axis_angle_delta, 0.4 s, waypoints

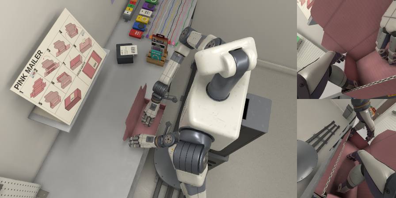R 290 -72 775, 7 2 -100, 8 100 2, 96, tips 15 -10 123, 21 106 124, 4 106 125, -13 107 122, -28 105 102. L 303 112 811, 35 15 -93, -92 -11 -37, 91, tips 28 5 124, 21 -100 126, 4 -102 125, -13 -103 122, -28 -102 104. Base. Camera 164 412 2122, 13 -40 -91, -94 -33 1

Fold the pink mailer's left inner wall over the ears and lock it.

right position: -0.1 -0.6 -1.0; rotation: -0.94 0.27 0.18 1.3; gripper: 8.6; thumb: -0.2 0.3 0.0; index: 0.0 0.0 0.0; middle: 0.1 -0.9 0.3; little: 0.0 0.0 0.0
left position: -0.1 -0.1 -0.2; rotation: 0.40 -0.45 0.80 2.6; gripper: 7.6; thumb: -2.5 -0.5 0.0; index: 0.7 1.3 0.3; middle: 0.0 0.3 0.0; ring: 0.0 0.2 0.0; little: 0.0 0.1 0.1
